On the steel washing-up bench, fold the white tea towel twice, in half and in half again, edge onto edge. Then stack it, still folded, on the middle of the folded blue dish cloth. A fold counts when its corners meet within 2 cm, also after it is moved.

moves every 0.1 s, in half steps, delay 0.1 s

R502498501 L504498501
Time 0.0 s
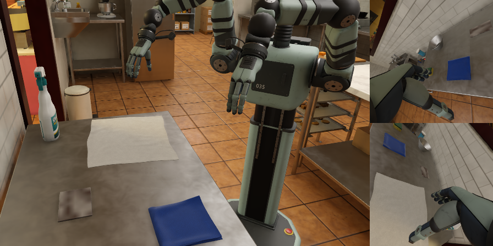C527 R463581519501600500454500411080t513490603i518589604m503590605r489590602e529509535 L535572430500600500546500589081t513510603i518411604m503411605r489410602e610519475

Lm500501500
Li498500500m500516499r500509501
L502500501i496500500m500537488r500536496
R504498501 Li496500500m501547468r502554473
Li497500500m502536463r502545457
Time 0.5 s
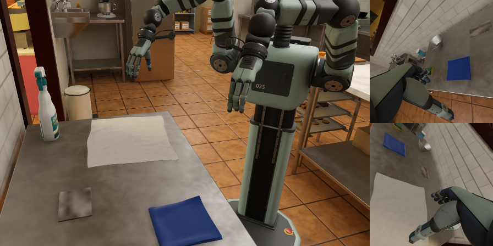C527 R463581519501600500454500411080t513490603i518589604m503590605r489590602e529509535 L535572430500600500546500589074t513510603i515411604m503437600r489433602e610519475

Lm501517472r502522461
hold
Lm500502494
Lm500500496r500499496
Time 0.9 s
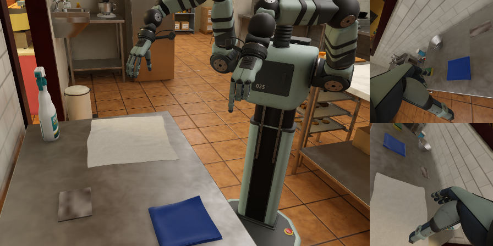C527 R463581519501600500454500411080t513490603i518589604m503590605r489590602e529509535 L535572430500600500546500589061t513510603i513411604m505463566r491467559e610519475

Rm500499500
Ri498500500m500484499r500491501
Ri496500500m500463488r500464495
Ri496500500m501453468r502446473
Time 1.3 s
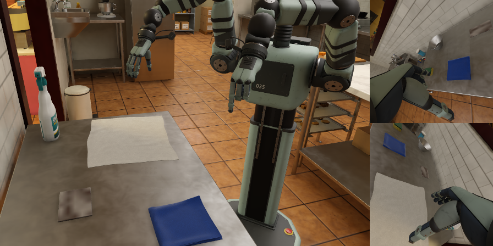C527 R463581519501600500454500411080t513490603i517589604m503580605r489585603e529509535 L535572430500600500546500589061t513511603i513411604m505463563r491466556e610519475

Ri497500500m502464463r502456456
Rm502483472r502479460
hold
Rm500498494
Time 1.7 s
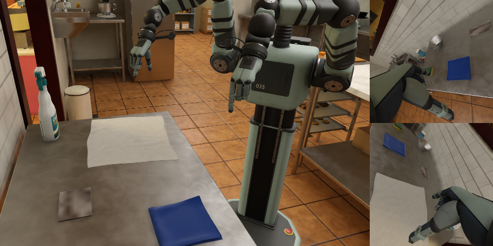C527 R463581519501600500454500411061t513490603i513589604m505537567r491534560e529509535 L535572430500600500546500589061t513511603i513411604m505463563r491466556e610519475

Rm500500496r500500497
R504502499 L501506512496512501500t500496501i500503501
R507510496500498500500 L498516527490528502500t500493501i500507501
R511516495500496500500 L495524540486544503500t500490501i500510501
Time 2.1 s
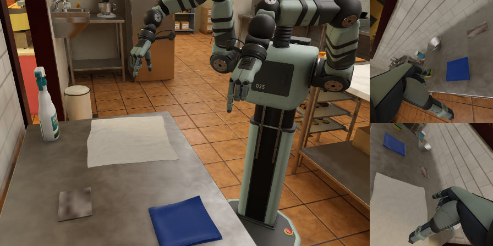C527 R463582519501600500454500411061t513489603i513589604m505537563r491534556e529509534 L534573432500600498551502586058t513509604i513413604m505463563r491466556e611519475

R513520493500494502500 L493530549484554504500t500490500i500510500
R512526491499494502500 L492534555484556504500t500489500i500510500
R512532489498494500500 L492536555484558502500t500493500i500506500
R513538487500492500500 L490534554482558502500t500494500i500506500
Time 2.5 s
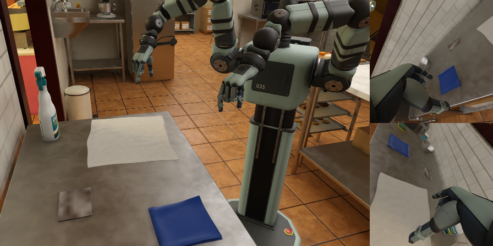C527 R465587517500600499458499409061t513489603i513589604m505537563r491534556e528510533 L532580442495599487580512559039t513496604i513426605m505463563r491466556e620518471

R517544484500490500500 L490534554482558504500t500495500i500505500r500500499
R519548483500490500500 L491534551484558504500t501484499i501515499m501500498r500500498e521524466
R520550481500490500500 L493536551484558502500t500499500i500501500m501500500r501500500e515528466
R520552481499490502500 L491534551482558502500t499502500i499498500
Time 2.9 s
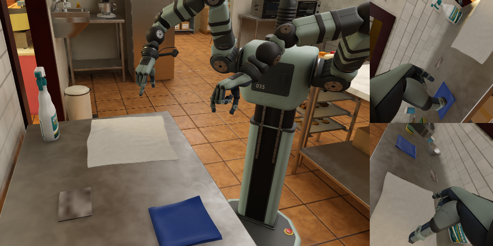C527 R467596514501600499464500407061t513489603i513589604m505537563r491534556e525512529 L529587452487597479596518522028t513489604i513433605m505463562r491466555e626521465

R520554481499488502500 L491534551482558504500t499506500m500500501r500500501
R520554481498488500500 L492534553484558504500
R520554481500488500500 L492534553482558502500
R520552481500486500500 L491536551482558502500
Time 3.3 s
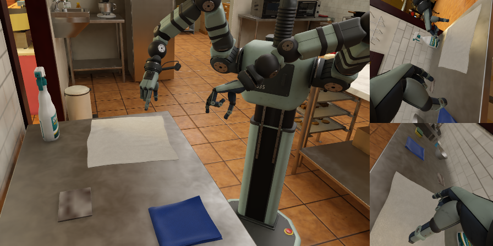C527 R471608509500600498472498404061t513489603i513589604m505537563r491534556e519517525 L527594463474593475595520477030t512490604i512431605m506463562r492466556e627527460

R519548483498486500500e470530476 L493536551482558502500
R517544486498488500500 L492532547482558504500
R515542486 L493530541482558504500
R516538488500496500500 L496526536482558502500e473526488
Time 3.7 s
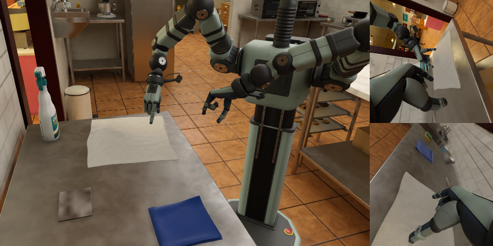C527 R475620504500600498482498402061t513489603i513589604m505537563r491534556e513522520 L524603475460589477572515432031t512490604i512431605m505463562r492466556e623531456

R514534491 L497522531482560502500
R512530491 L494528538486552503500
R510526491499498502500 L489542552490536502500
R509522494 L489548558492526500500
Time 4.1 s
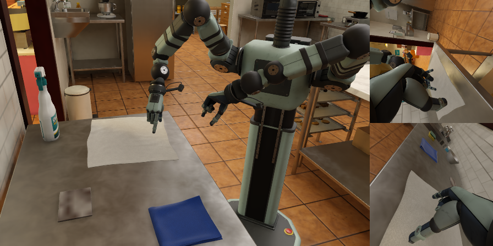C527 R477627502500600498483498401061t513489603i513589604m505537563r491534556e510527517 L522608481451586484542507410031t512490604i512431605m505463562r492466556e616536455

R507520496 L490546554492522502500
R506516499 L493536541494518501500
R505510497500498500500 L496526528496514501500
R505504497 L500516516498508500500
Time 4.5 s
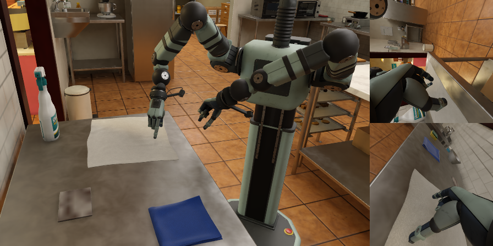C527 R478632501499600498484498401061t513489603i513589604m505537563r491534556e508530515 L519618493448585489524502403031t512490604i512431605m505463562r492466556e606540457

hold
hold
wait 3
R505498503 L504496501
hold
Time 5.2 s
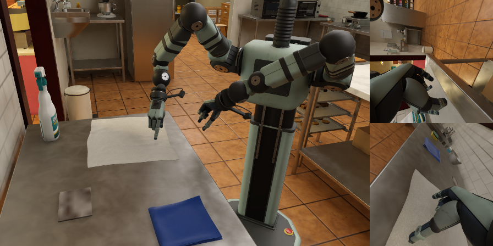C527 R479632500499600498485498401061t513489603i513589604m505537563r491534556e508531515 L519620495448585490522502402031t512490604i512431605m505463562r492466556e604541458

L504498501
hold
hold
R502502501
R502516500
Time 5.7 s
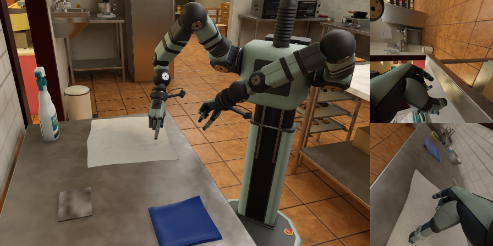C527 R479632501499600498485498401061t513489603i513589604m505537563r491534556e508531515 L519620495448585490522502402031t512490604i512431605m505463562r492466556e604540458

R502528500
R500532502
R500528502
R502518500500500500500
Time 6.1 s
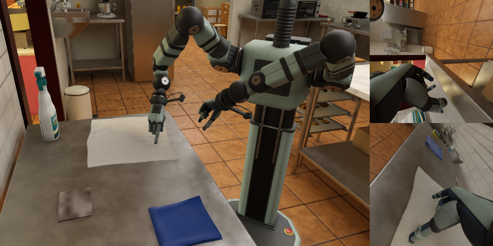C527 R479637501500600498485498401061t513489603i513589604m505537563r491534556e504535514 L519620494448585490522502402031t512490604i512431605m505463562r492466556e604540458

R504508499
R504502501
R503502503
R502504501
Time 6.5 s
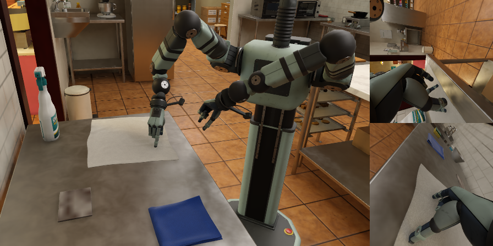C527 R479640500500600498485498401061t512489603i513589604m505537563r491534556e503537514 L519620495448585490522502402031t512490604i512431605m505463562r492466556e604540458

hold
hold
R505502503
R511502502t501502501
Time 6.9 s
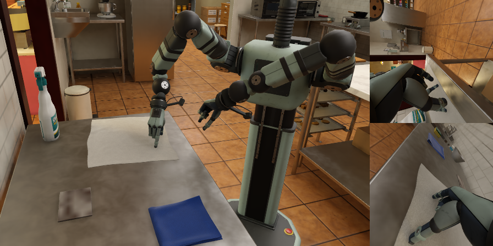C527 R479640500500600498485498401062t512488603i513589604m505537563r491534556e503537513 L519620494448585490522502402031t512490604i512431605m505463562r492466556e604540458

R518502500
R528502498
R534502496t503503501
R536502496
